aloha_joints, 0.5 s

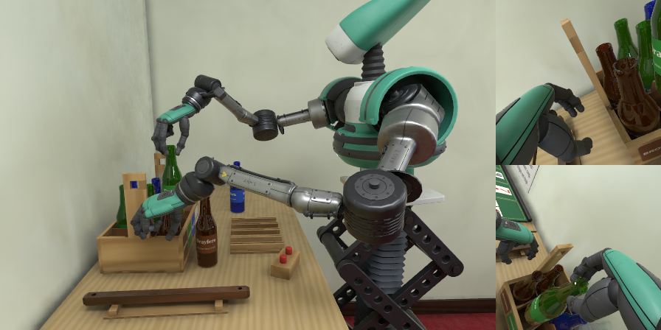R joints 77 18 -54 86 52 -74 19, 599 31 1087, 13 8 -99, 80 58 15, 21, tips 15 29 124, 25 64 125, 6 64 125, -10 43 56, -22 42 50. L joints 49 49 -50 99 36 -52 50, 612 193 914, 20 -19 -96, -98 -1 -21, 42, tips 15 -18 124, 24 -75 125, 6 -75 126, -10 -40 66, -21 -39 60. Torso joints 275. Base. Camera 418 922 1238, -3 -98 -21, -100 4 -1
[0.856, 0.847, -0.872, 1.724, 0.621, -0.913, 0.864, 0.44, 0.015, -0.018, 0.124, 0.024, -0.075, 0.125, 0.006, -0.075, 0.126, -0.010, -0.040, 0.066, -0.021, -0.039, 0.060, 1.343, 0.316, -0.935, 1.498, 0.909, -1.300, 0.330, 0.22, 0.015, 0.029, 0.124, 0.025, 0.064, 0.125, 0.006, 0.064, 0.125, -0.010, 0.043, 0.056, -0.022, 0.042, 0.050, 0.275, 0.000, 0.000, 0.000]

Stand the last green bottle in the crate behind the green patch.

[0.856, 0.848, -0.872, 1.725, 0.620, -0.914, 0.865, 0.44, 0.015, -0.018, 0.124, 0.024, -0.075, 0.125, 0.006, -0.075, 0.126, -0.010, -0.040, 0.066, -0.022, -0.039, 0.059, 1.218, 0.346, -0.975, 1.525, 0.834, -1.193, 0.336, 0.06, 0.017, 0.052, 0.116, 0.023, 0.053, 0.121, 0.006, 0.053, 0.120, -0.010, 0.044, 0.055, -0.022, 0.042, 0.050, 0.275, 0.000, 0.000, 0.000]
